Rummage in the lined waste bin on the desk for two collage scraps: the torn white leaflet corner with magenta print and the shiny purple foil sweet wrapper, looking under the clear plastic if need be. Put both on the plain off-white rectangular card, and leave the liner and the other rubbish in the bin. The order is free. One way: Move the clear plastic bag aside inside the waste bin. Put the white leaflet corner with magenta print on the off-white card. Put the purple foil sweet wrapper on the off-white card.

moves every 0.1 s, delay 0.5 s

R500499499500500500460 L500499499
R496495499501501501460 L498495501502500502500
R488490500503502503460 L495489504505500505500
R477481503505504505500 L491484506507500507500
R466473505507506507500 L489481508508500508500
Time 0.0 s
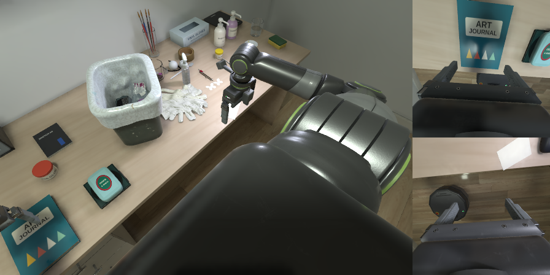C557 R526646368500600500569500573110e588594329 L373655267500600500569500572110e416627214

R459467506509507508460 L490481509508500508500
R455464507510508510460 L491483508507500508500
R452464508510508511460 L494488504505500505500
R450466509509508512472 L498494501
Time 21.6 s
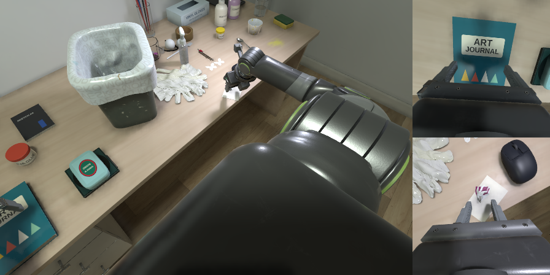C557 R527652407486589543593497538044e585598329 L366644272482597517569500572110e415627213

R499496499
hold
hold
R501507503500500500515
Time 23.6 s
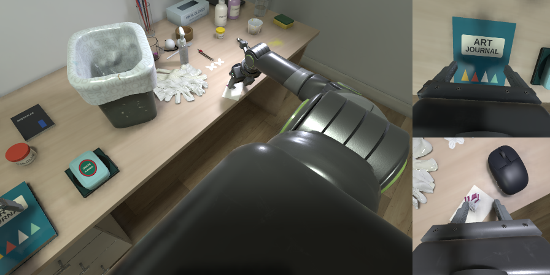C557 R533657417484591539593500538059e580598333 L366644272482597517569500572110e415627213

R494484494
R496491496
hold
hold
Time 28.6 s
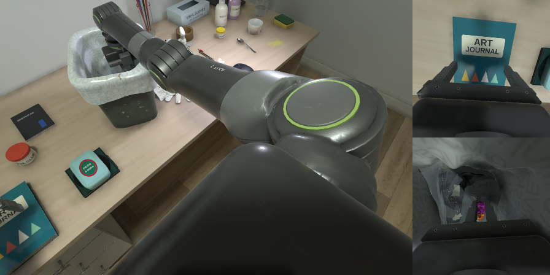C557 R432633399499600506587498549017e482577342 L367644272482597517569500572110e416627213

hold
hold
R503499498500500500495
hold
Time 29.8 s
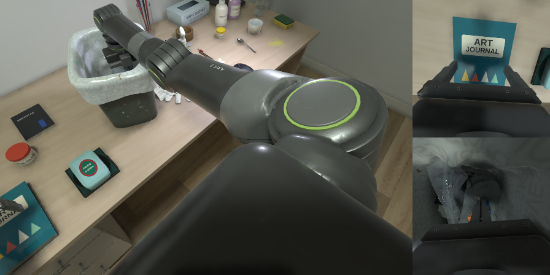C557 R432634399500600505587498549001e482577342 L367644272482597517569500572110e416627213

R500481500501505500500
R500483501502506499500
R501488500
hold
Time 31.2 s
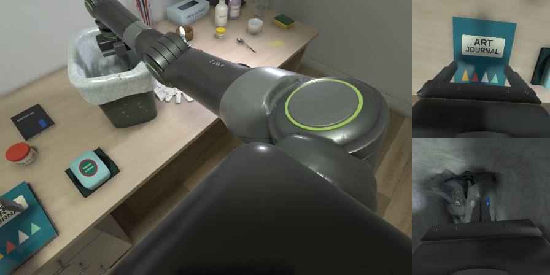C557 R431624400501600508591496541001e481574343 L367644272482597517569500572110e416627213

R502491499501501501500
R502483500502502502500
R503476501503503502500
R503470503504504502500
R502466503505505502500
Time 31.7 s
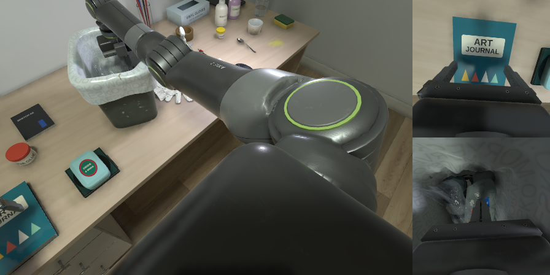C557 R432624400501600508591496541001e482575342 L367644272482597517569500572110e416627213

R502467503505504503500
R502474502504503502500
R502481501502502501500
R501490500501501501500
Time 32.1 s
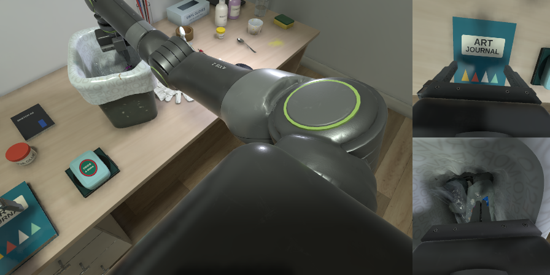C557 R432618401499599511592497538001e484576343 L367644272482597517569500572110e416627213

R501496499
hold
hold
hold
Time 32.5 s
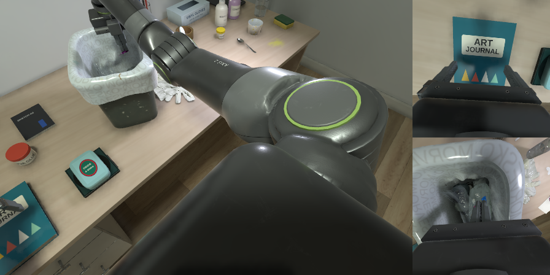C557 R432605403496598518595498533001e485574345 L367644272482597517569500572110e416627213

hold
R500500499
hold
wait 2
R501488500504502503500
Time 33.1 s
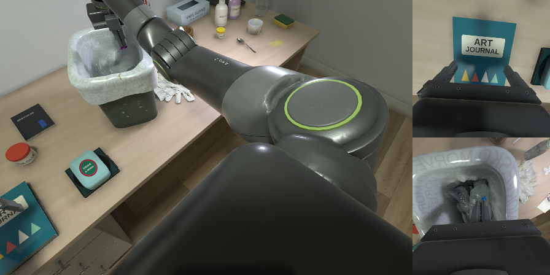C557 R432602403496598518595498532001e485574345 L367644272482597517569500572110e416627213

R502475501507504506500
R505461502510505508500
R510453503511506509500
R527458505512508510500
R544471506511509510500
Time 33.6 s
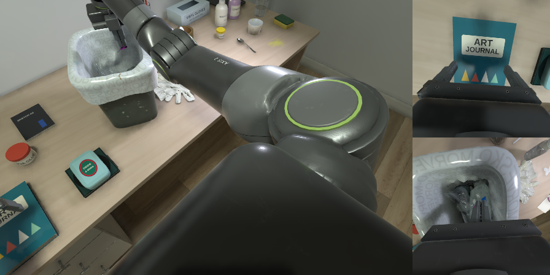C557 R432602403496598518595498532001e485573345 L367644272482597517569500572110e416627213

R557488506509508509500
R562499505507507507500
R563509504504506504500
R561515503501506502500
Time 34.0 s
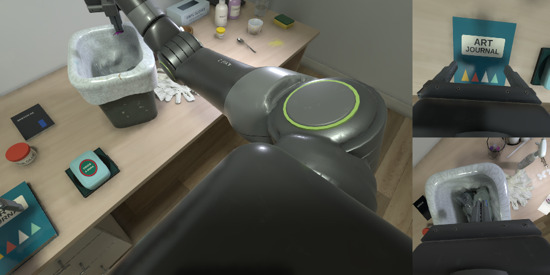C557 R434587405487594533597505525001e489575347 L367644272483597517569500572110e416627213

R558523501498506501500
R555531499496505499500
R553537498495504496500
R550540496493504495500
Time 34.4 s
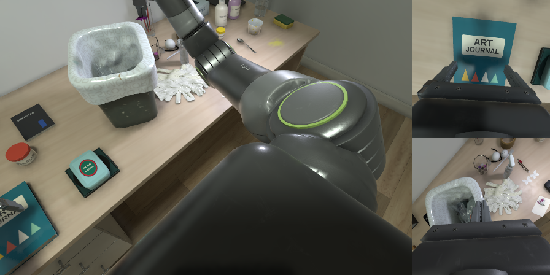C557 R456580407479585548598516515001e511585353 L367644272483597517569500572110e416627213

R548541496493504494500
R547542496493504494500
R546543496493504496500
R544544496493503498500
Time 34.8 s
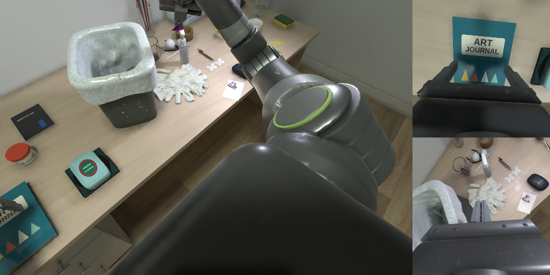C557 R482590408482586549598517506001e542589354 L367644272482597517569500572110e416627213

R538543496493503499500
R532542497493503499500
R526542497493502499500
R522541496493502500500
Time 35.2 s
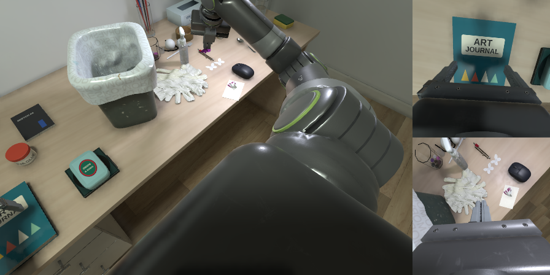C557 R503609407492591540600509499001e563589348 L367644272482597517569500572110e416627213

R516533497494502501500
R511523498495501501500
R506511498
R502502498
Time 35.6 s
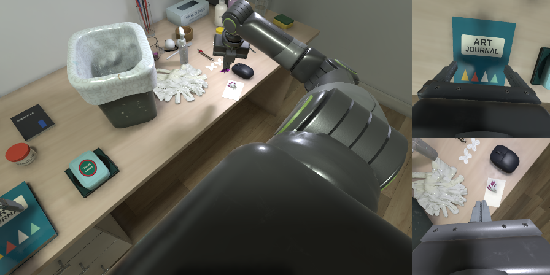C557 R520628406496595530600506494001e576589342 L366644272482597517569500572110e415627213

hold
hold
hold
hold
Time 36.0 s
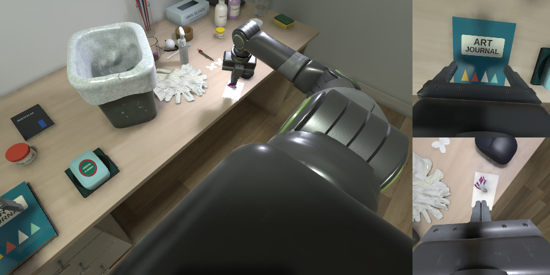C557 R527644406496598521599506491001e577594338 L366644272482597517569500572110e415627213

hold
R499498500
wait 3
R501507499
R501516500
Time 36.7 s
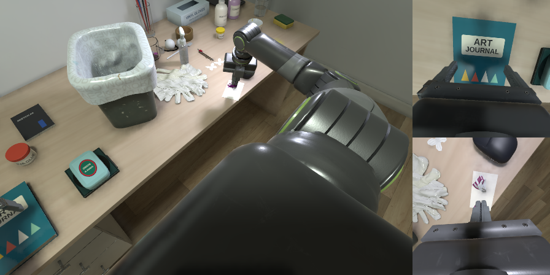C557 R528645405496598521599506491001e578594338 L366644272482597517569500572110e415627213

R501519500
R500518500
R501516499
R501512499500500500515
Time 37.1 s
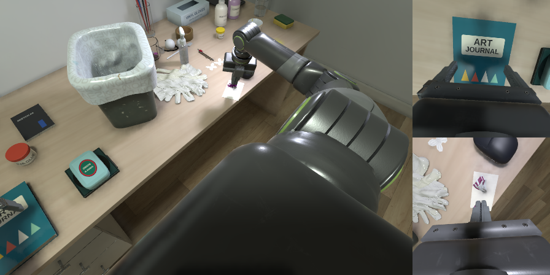C557 R528644406496598521599506491001e577594338 L366644272482597517569500572110e416627213

R500506499
hold
hold
hold
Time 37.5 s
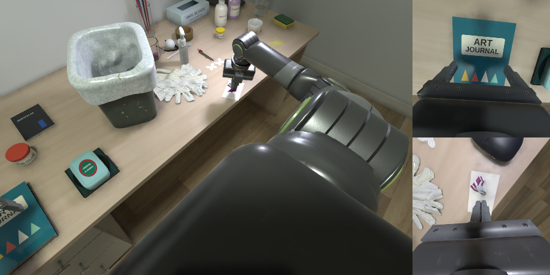C557 R528653406496598521599506491001e575599336 L366644272482597517569500572110e415627213

hold
R500497499
R500491499
R500485498500500500540
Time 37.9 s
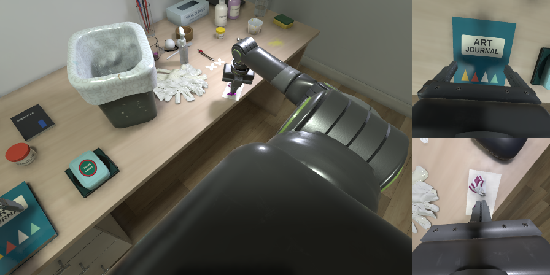C557 R528656406496598520599506491001e573601336 L366644272482597517569500572110e416627213

R501481498500500500540
R500477497500500500540
R500468494
R500461491
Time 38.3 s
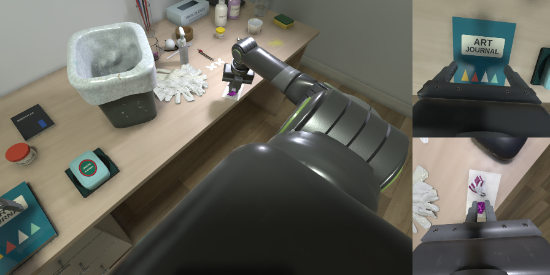C557 R528656406496598520599506491016e574601336 L366644272482597517569500572110e415627213

R501457490
R501458490
R500466491
R500477494
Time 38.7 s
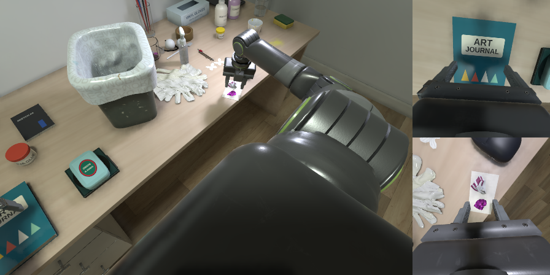C557 R528648406496598520599506491059e576596337 L366644272482597517569500572110e415627213

R500488497
hold
hold
hold
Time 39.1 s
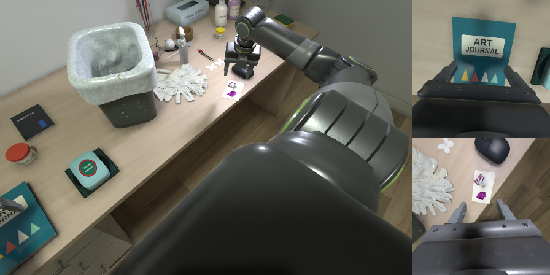C557 R528631402496598521599506491070e583583340 L366644272482597517569500572110e415627213

hold
hold
hold
hold
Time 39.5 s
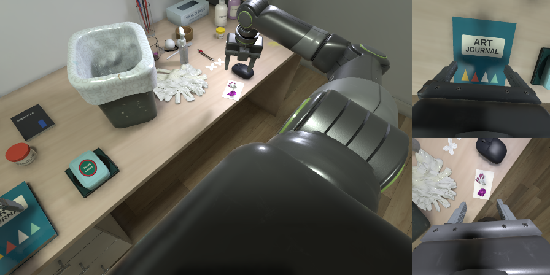C557 R528625401496598520599506491070e585578341 L366644272482597517569500572110e415627213

hold
hold
hold
hold
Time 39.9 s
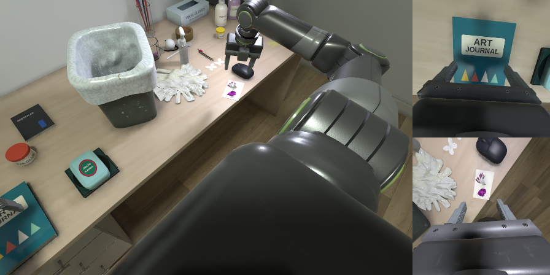C557 R528625401496598520599506491070e585579341 L366644272482597517569500572110e415627213

hold
hold
hold
hold
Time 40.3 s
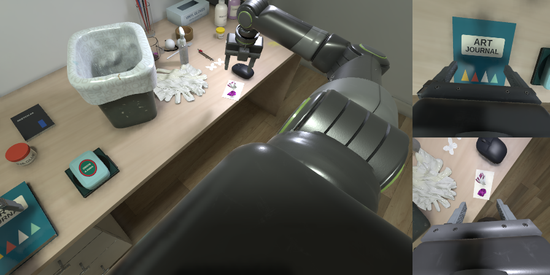C557 R528625401496598520599506491070e585579341 L366644272482597517569500572110e415627213

done
